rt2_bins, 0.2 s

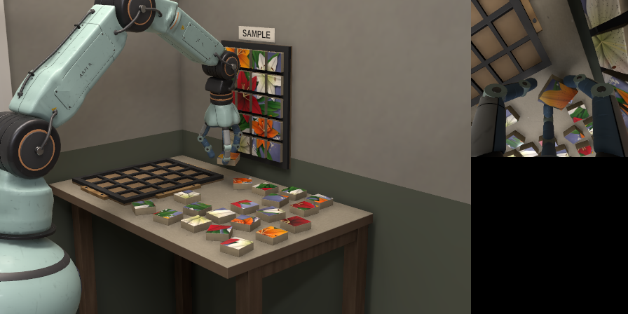R 573 103 82, 9 9 -99, 54 -84 -2, 51, tips 0 -31 145, 31 16 146, -31 15 146. Base. Camera -568 -1231 542, 64 72 -26, 75 -67 -1

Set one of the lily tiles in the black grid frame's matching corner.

0 126 175 127 133 128 101 190 128 128 128 128 128 128 128 128 128 128 128 128
